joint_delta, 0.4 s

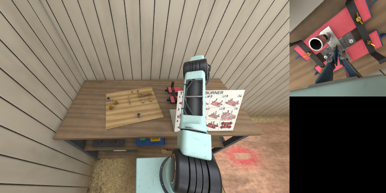R joints 13 69 -25 51 26 64 165, 643 -267 61, 0 1 -100, 34 94 1, 3. Torso joints 444. Base. Head -2 48. Camera -1 133 728, 66 -2 -75, -3 -100 0

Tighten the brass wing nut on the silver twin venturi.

R501499500502499499499537 B500500500
